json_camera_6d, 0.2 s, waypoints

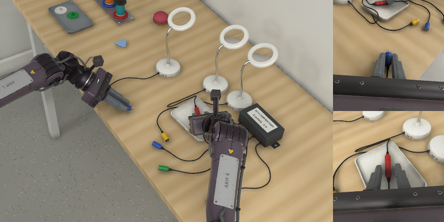R 101 16 1458, -20 -18 96, 97 -14 18, 27. L -127 -18 1482, 79 54 30, -23 71 -67, 13. Camera 1106, 4 -68 -74
{"right": {"position": [0.101, 0.016, 1.458], "rotation": [-0.098, -0.973, -0.207, 0.975, -0.136, 0.177], "gripper": 0.027}, "left": {"position": [-0.127, -0.018, 1.482], "rotation": [0.569, -0.460, -0.682, -0.228, 0.709, -0.668], "gripper": 0.013}}

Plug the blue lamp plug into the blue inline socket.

{"right": {"position": [0.095, 0.009, 1.431], "rotation": [-0.127, -0.969, -0.213, 0.962, -0.173, 0.212], "gripper": 0.027}, "left": {"position": [-0.122, -0.037, 1.467], "rotation": [0.537, -0.426, -0.728, -0.243, 0.749, -0.616], "gripper": 0.000}}
